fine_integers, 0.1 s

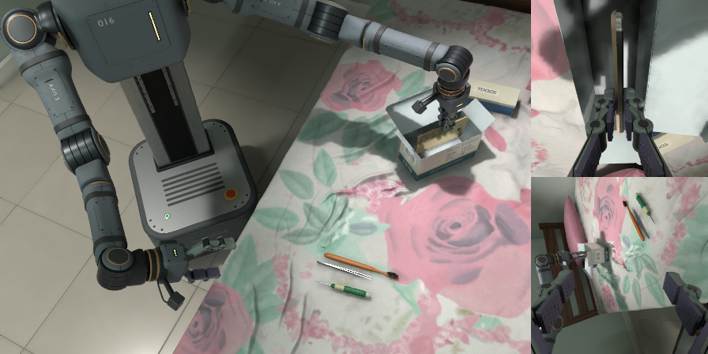R 639 45 227, 1 88 -47, 0 -47 -88, 100. L 426 702 129, -3 13 -99, -100 -8 2, 9. Camera 1153 73 1204, -57 10 -82, 32 94 -11
63854,4489,22735,-20595,21,-108,10022,42561,70239,12916,-22503,20752,1629,859

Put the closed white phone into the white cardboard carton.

63860,4477,22742,-20568,-3,-105,10023,42570,70187,9634,-22488,20686,1641,0
